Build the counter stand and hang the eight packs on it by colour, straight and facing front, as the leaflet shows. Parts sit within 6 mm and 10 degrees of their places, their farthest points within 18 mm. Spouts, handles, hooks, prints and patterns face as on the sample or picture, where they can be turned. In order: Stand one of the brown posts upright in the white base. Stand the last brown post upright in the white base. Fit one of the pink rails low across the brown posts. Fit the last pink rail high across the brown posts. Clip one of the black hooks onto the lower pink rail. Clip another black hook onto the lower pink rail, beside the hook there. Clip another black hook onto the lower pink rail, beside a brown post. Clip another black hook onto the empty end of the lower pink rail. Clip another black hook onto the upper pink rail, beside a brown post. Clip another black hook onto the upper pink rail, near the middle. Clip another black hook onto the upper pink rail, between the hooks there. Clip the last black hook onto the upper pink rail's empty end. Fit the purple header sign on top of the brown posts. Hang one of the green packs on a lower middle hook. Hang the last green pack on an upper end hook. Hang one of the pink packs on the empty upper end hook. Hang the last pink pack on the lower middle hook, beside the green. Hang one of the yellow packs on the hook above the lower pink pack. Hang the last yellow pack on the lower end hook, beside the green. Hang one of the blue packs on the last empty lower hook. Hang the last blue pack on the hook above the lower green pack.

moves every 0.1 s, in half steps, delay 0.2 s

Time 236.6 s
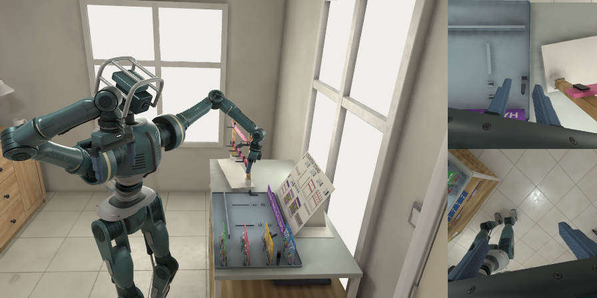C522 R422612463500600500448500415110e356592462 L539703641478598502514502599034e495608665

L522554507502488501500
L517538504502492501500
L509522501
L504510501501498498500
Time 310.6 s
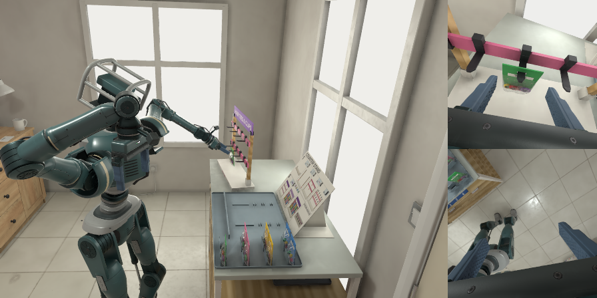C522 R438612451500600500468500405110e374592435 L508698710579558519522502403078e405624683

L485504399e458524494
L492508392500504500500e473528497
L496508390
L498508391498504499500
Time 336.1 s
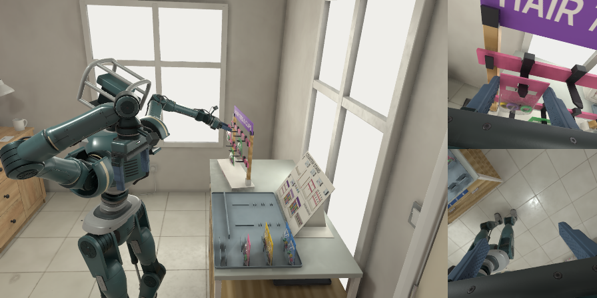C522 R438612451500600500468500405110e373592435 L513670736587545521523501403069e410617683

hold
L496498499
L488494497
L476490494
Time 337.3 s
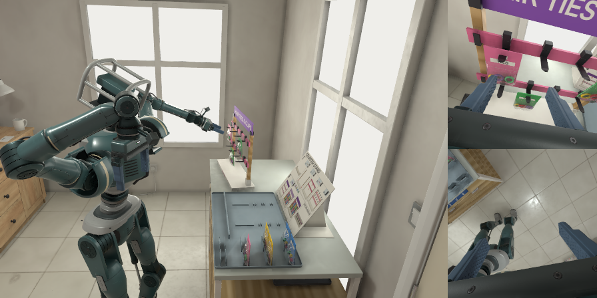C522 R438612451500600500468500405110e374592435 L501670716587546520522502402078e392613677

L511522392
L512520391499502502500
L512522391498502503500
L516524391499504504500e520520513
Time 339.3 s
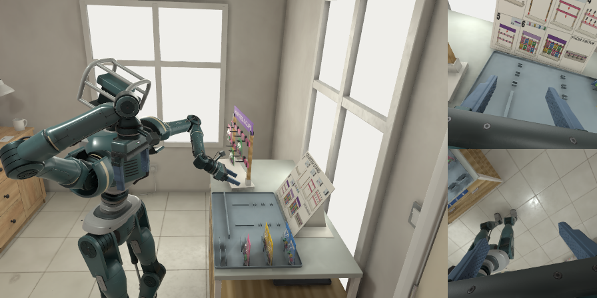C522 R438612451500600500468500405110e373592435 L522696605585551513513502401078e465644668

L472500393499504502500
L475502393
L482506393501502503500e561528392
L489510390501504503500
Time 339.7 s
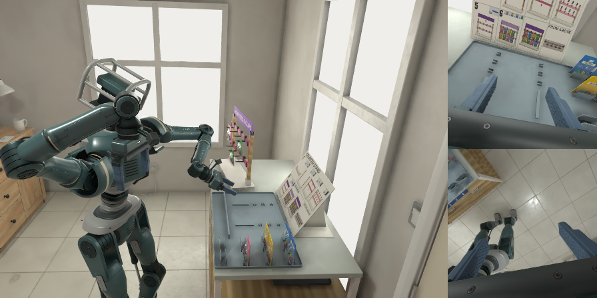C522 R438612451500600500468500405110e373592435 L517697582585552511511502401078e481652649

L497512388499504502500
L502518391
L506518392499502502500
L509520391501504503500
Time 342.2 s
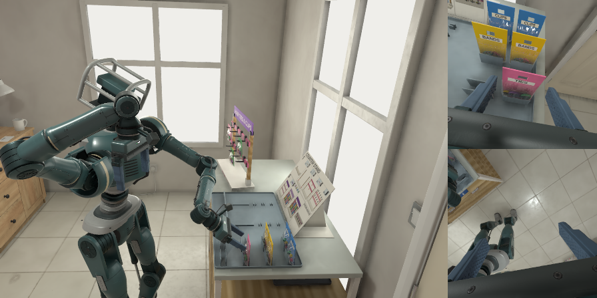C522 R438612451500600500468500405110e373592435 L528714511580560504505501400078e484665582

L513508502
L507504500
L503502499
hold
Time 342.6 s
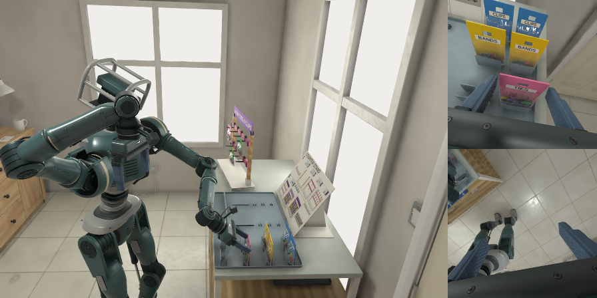C522 R438612451500600500468500405110e373592435 L531716511580560504504501400078e484665582

hold
L500500500502500501496
hold
L500498500500500500496
hold
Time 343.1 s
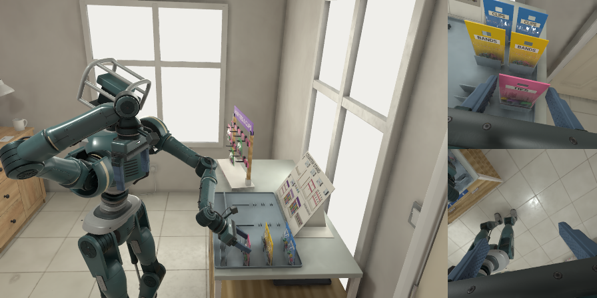C522 R438612451500600500468500405110e373592435 L531716511580560505504502400074e484665581

L502500501500500500496
hold
L500500500500500500496
hold
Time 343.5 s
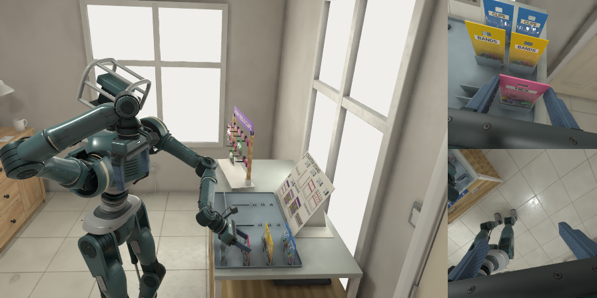C522 R438612451500600500468500405110e373592435 L531716511580560504504502400069e484665582

L500500500500500500506
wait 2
L500492500
L500482500
L500466500e511478502
L499452502
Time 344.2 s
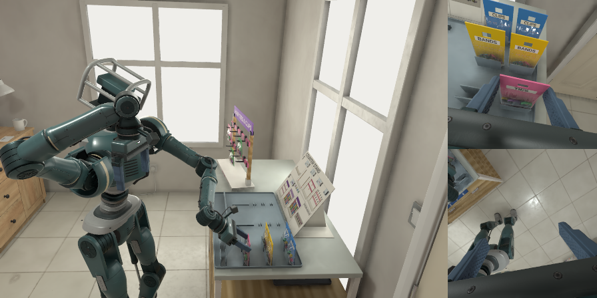C522 R438612451500600500468500405110e373592435 L531714511580560504504502400069e484664582

L497446512
L496450528500498500500
L494460553
L489476574500498500500
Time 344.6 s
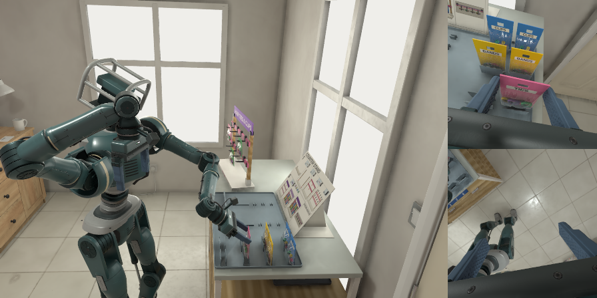C522 R438612451500600500468500405110e373592435 L531704514580560505505502400069e488659586

L486490594501496498500
L486498605
L484502609500496500500
L484502609500496500500
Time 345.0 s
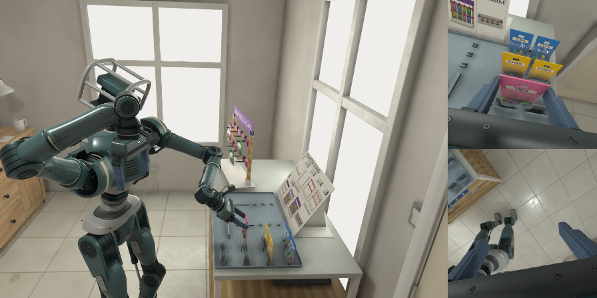C522 R438612451500600500468500405110e373592435 L528700532580560506506502400069e491658603

L485502607500496500500
L485502610502496501500
L484502609503496499500e480484599
L485502607501496498500e474480595
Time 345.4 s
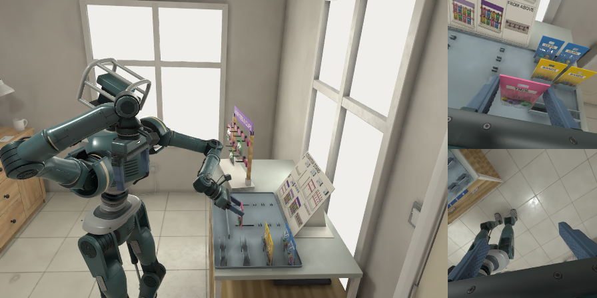C522 R438612451500600500468500405110e373592435 L525700556580560508508501400069e490657625

L485500607500496500500
L486500608500496500500
L489504608501496498500
L492506607501496498500
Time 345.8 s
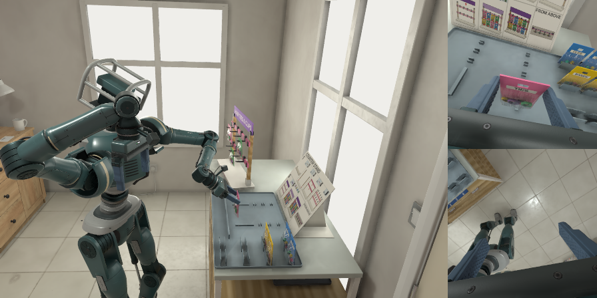C522 R438612451500600500468500405110e374592435 L521700579580560510511502401069e482653647

L494506608500496500500
L495508609500496500500
L498508609
L497508606500496500500
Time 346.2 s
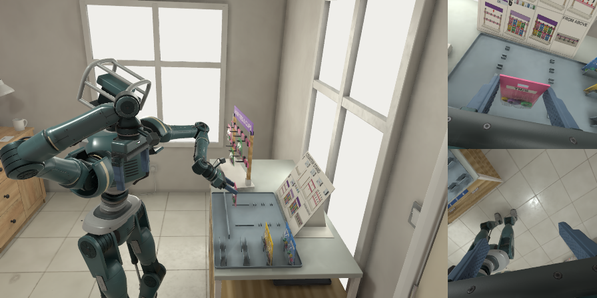C522 R438612451500600500468500405110e374592435 L520701602580559512514502401069e466647666

L495506607
L489504608501496498500
L481500609
L476494606
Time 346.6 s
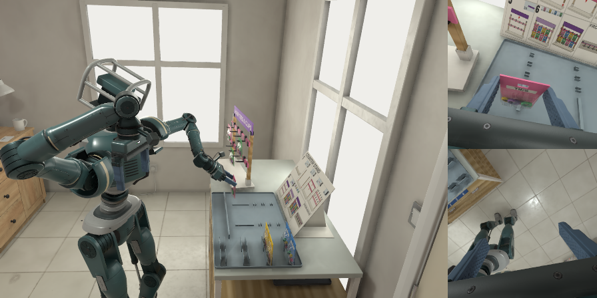C522 R438612451500600500468500405110e374592435 L518703625580559514516502401069e447639679

L471492603500496500500e398454524
L468490603e397458514
L471490603501496498500e405460507
L472492604e415464499
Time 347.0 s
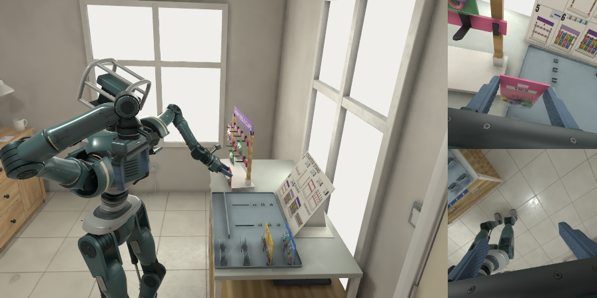C522 R438612451500600500468500405110e374592435 L512701647579559516518501402069e425629685

L477496604500496500500e427470495
L479498606
L483500606500496500500
L487500604501496498500
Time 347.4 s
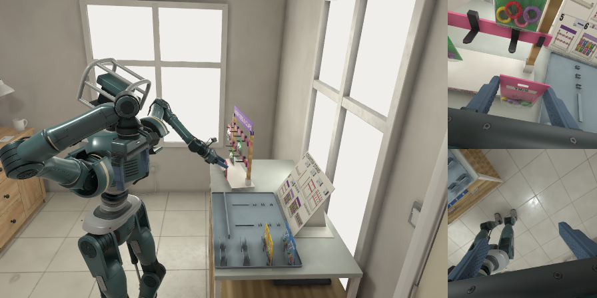C522 R438612451500600500468500405110e373592435 L507700669579559517520502402069e409622684

L501500589
L514500574
L528500552500498500500
L534502532
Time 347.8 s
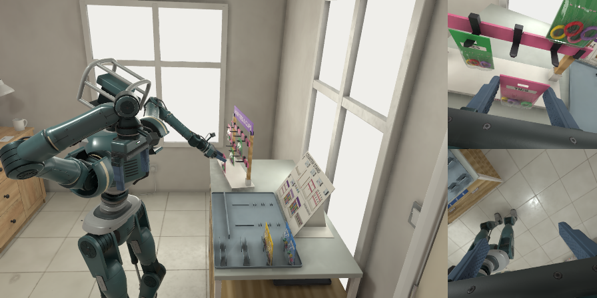C522 R438612451500600500468500405110e373592435 L507700689579558519522502402069e405621683

L532502514
L520500506
L511498502
hold
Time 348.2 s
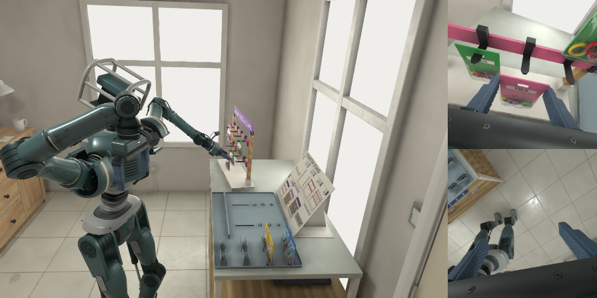C522 R438612451500600500468500405110e373592435 L513701693579558519523502403069e410622684

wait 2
L502502501
L506502502
L512500503
L517500504499498502500
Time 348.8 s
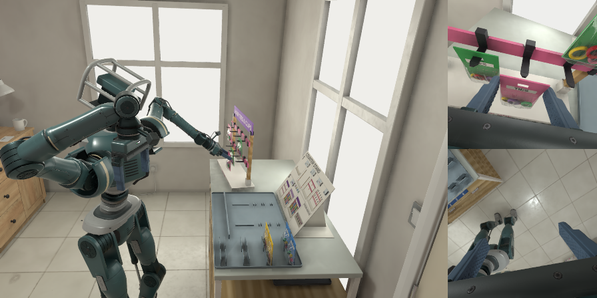C522 R438612451500600500468500405110e373592435 L513701694579558520523502403069e412622684

L518502505
L521504504
L518504505
L515504503
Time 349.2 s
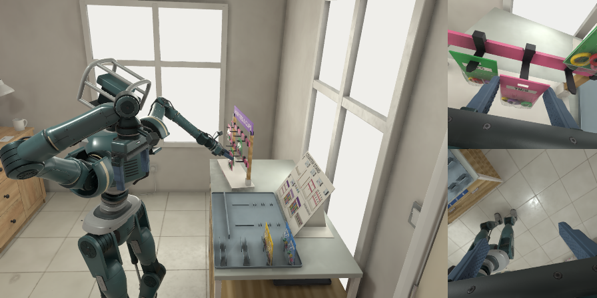C522 R438612451500600500468500405110e373592435 L517701694578559520523502403069e416622684

L511504502
L508504503
hold
hold
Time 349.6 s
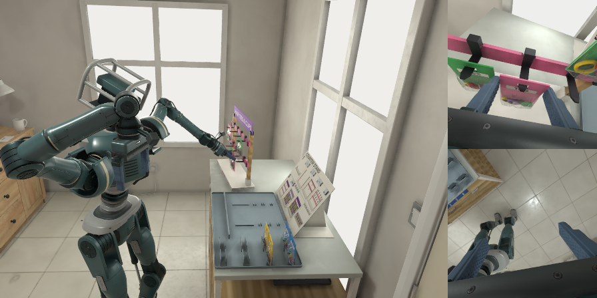C522 R438612451500600500468500405110e373592435 L520702695578559520524502403069e418623684

hold
L500500500500500500510
L500500500500500500505
hold
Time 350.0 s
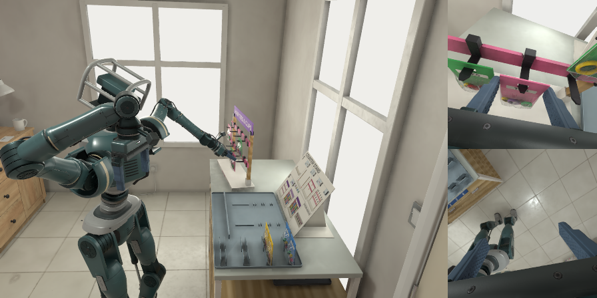C522 R438612451500600500468500405110e373592435 L520702695578559520523502403075e419623684

hold
L494500498
L483498496501502498500
L482498495
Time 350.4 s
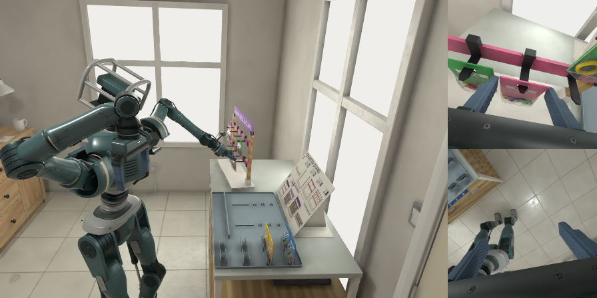C522 R438612451500600500468500405110e373592435 L520702695578559520523502403074e418623684

L489498498
hold
hold
hold
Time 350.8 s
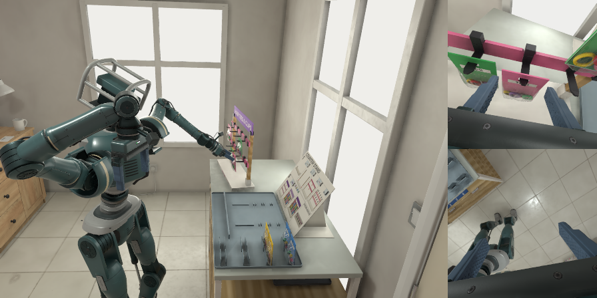C522 R438612451500600500468500405110e373592435 L517702694579558519523502403074e415623684

hold
L500500500500500500482
hold
L503500499
hold
L502500501
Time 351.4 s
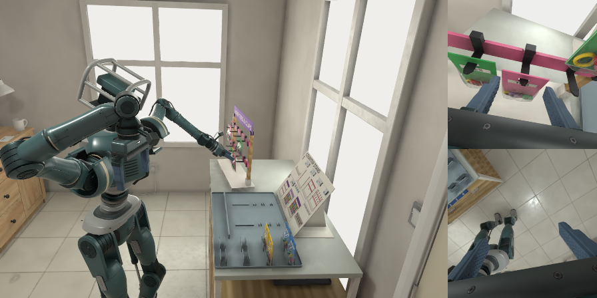C522 R438612451500600500468500405110e374592435 L517702694579558519523502403060e415623684

L503500502
L509502501
L513502502
L514500504
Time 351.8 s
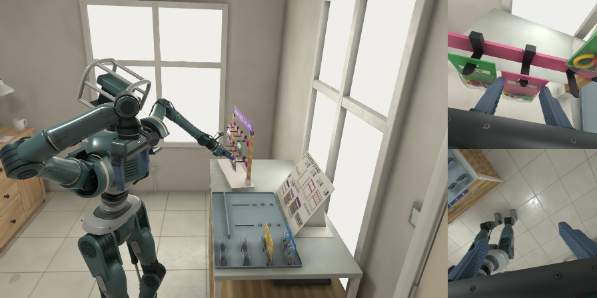C522 R438612451500600500468500405110e374592435 L518702695579558519523502403056e416623684

L508500503
hold
L500500500
hold
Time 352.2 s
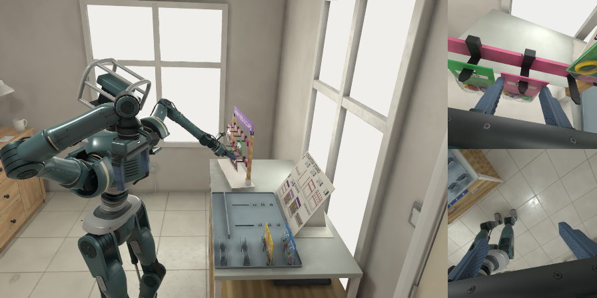C522 R438612451500600500468500405110e374592435 L520702695579558519523502403056e418623684

hold
hold
hold
hold
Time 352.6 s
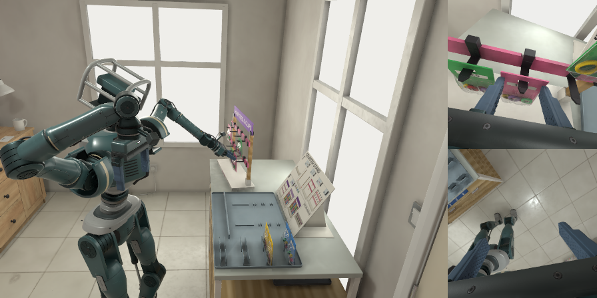C522 R438612451500600500468500405110e373592435 L520702695579558519523502403056e418624684

hold
hold
hold
hold
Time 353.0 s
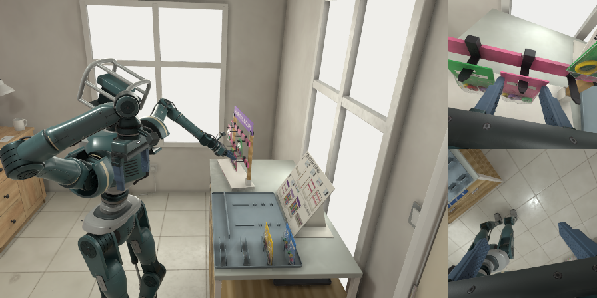C522 R438612451500600500468500405110e373592435 L520702695579558519523502403056e418624684

hold
hold
L496496499
L488492497
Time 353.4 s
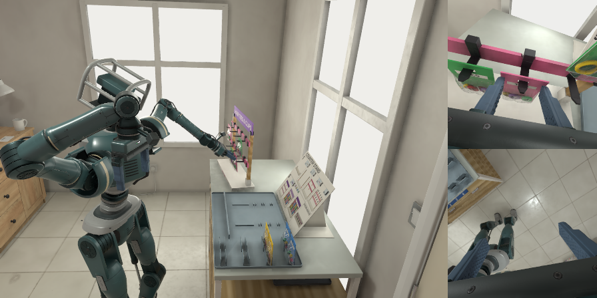C522 R438612451500600500468500405110e374592435 L520702695579558519523502403056e418624684

L472488491
L460486484498500499520e459492497
L460488466e454494496
L466494446500502500500
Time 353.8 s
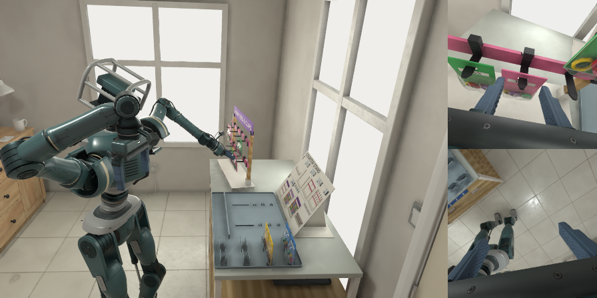C522 R438612451500600500468500405110e374592435 L516700694579558519523502403056e413621684

L486500424
L504506407500502500500
L516508396500504500500
L521508394500504500500
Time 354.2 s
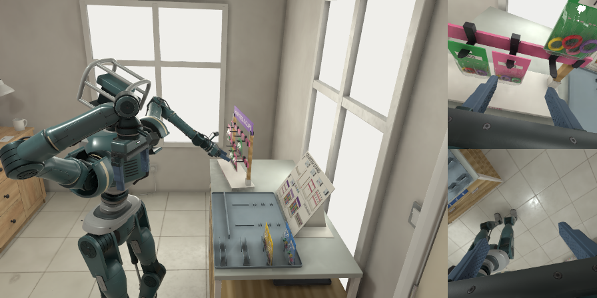C522 R438612451500600500468500405110e373592435 L511699681580558519522501402076e411621684

L523508393500504500500e560534503
L524508391500504500500
L524506391500504500500
L524506391500504500500
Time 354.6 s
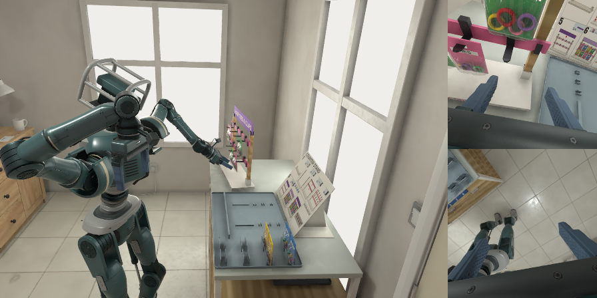C522 R438612451500600500468500405110e374592435 L515701658580558517519501402076e423627685

L523508393
L523508393500504500500
L523508393500504500500
L524506394498504499500
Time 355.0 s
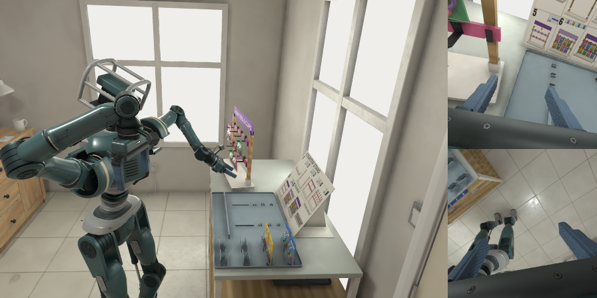C522 R438612451500600500468500405110e374592435 L520702635581557515517502401076e442636681

L523506393
L523506393500504500500e593540434
L524506391501504498500
L524506391501504498500
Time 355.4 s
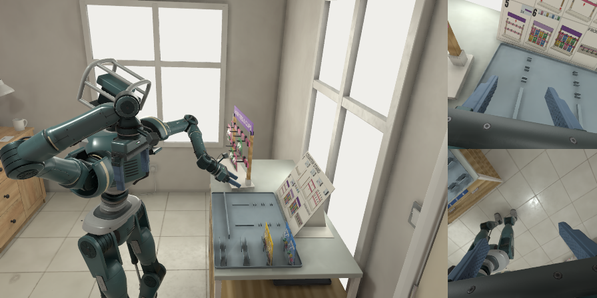C522 R438612451500600500468500405110e374592435 L525704612581557513515501401076e462646670

L521508392500504500500
L523508393
L523508393500504500500
L524506391
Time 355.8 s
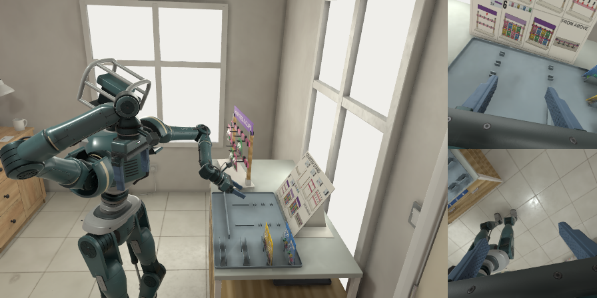C522 R438612451500600500468500405110e373592435 L530705589582557511512502401076e478654652

L523506393498504499500
L521506394498504499500
L520506396500504500500e528512403
L520506401500504500500e523504407
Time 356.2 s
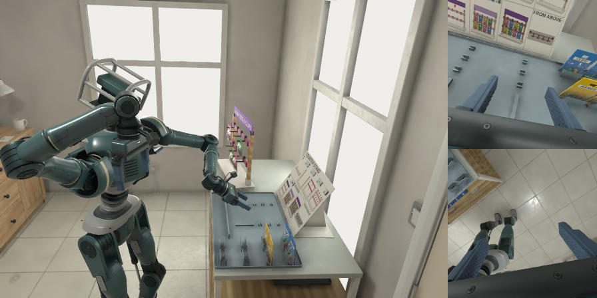C522 R438612451500600500468500405110e373592435 L535707566582556509510501400076e487660631

L518506407e513510411
L517504413498504499500e506512418
L516504424e503506430
L513502439
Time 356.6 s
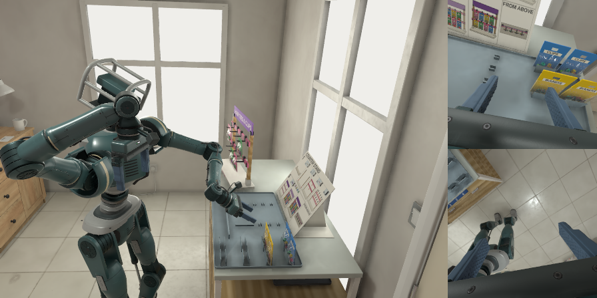C522 R438612451500600500468500405110e374592435 L540708545583556507508502400076e490662612

L509502458500502500500
L506502473
L502500489
L499500497
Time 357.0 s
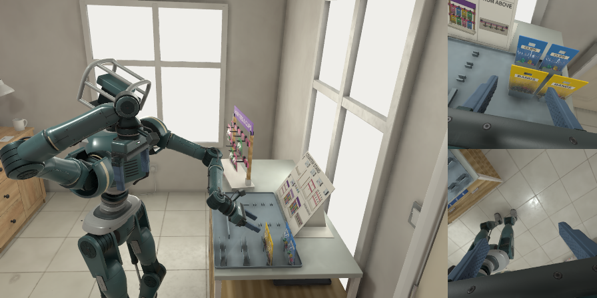C522 R438612451500600500468500405110e374592435 L542709533583556506506501400076e490662603

hold
hold
L504504501
L509506501
L518512502
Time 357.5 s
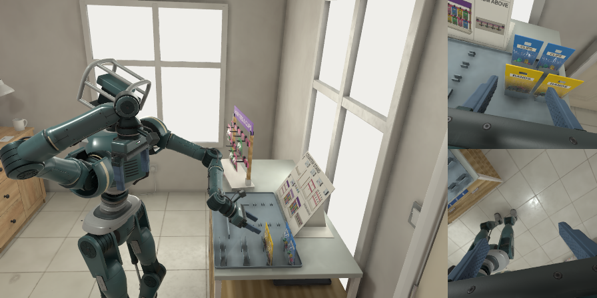C522 R438612451500600500468500405110e374592435 L542709532583556506506501400076e490662602

L528518501
L532522502
L531522501
L525518502
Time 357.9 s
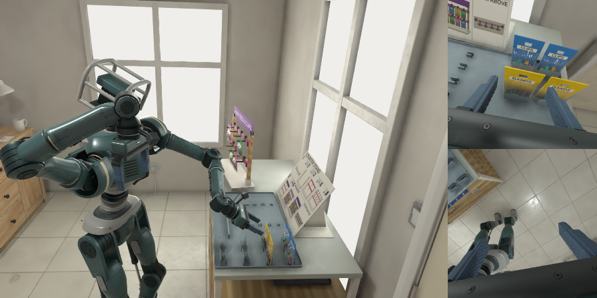C522 R438612451500600500468500405110e374592435 L547712533583556506506501400076e489663601

L521514502
L513508502
L507504500
hold
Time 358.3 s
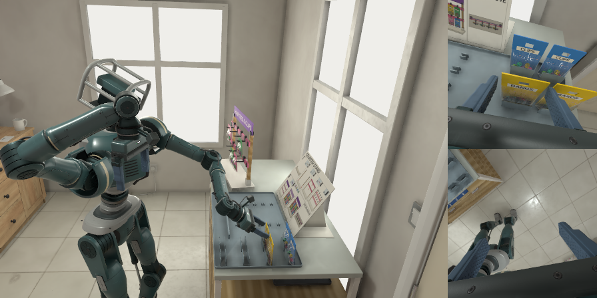C522 R438612451500600500468500405110e374592435 L552716533583556506506501400076e489664600

hold
L500500500501500503496
hold
L500498500500500500496
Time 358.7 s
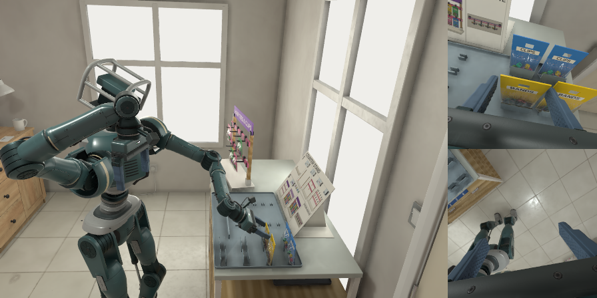C522 R438612451500600500468500405110e374592435 L553716533583556506506502400076e489664600

L498500499500500500496
L500500500500500500496
hold
L500500500500500500496
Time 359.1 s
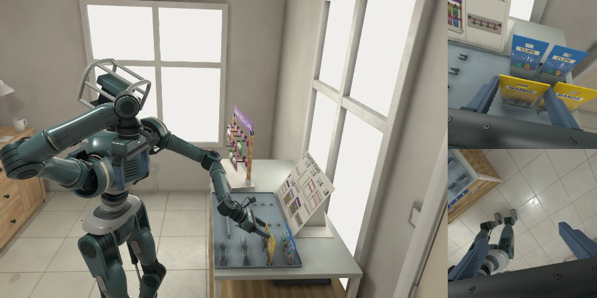C522 R438612451500600500468500405110e374592435 L553716533582556506506502400069e489664600

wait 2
L500492500500500500506
L500482500
L500466500
L499454502
L497444512
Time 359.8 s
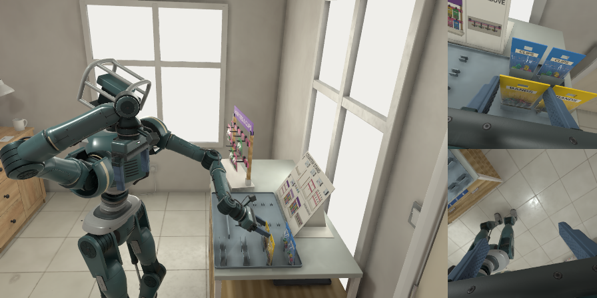C522 R438612451500600500468500405110e374592435 L553712533582556506506502400069e490662600

L492442526500498500500
L487450549
L479462568500498500500
L475472586500496500500
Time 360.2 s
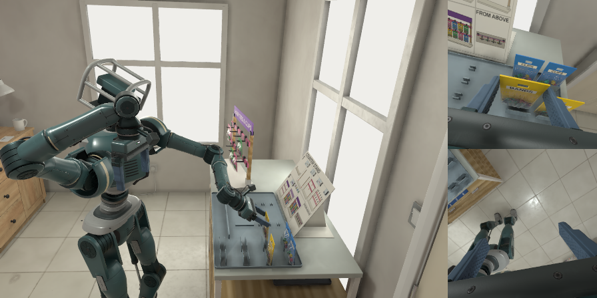C522 R438612451500600500468500405110e374592435 L551700539582556506507502400069e492657608

L472476597
L469480602500496500500e484480597
L468480603
L469480602500496500500
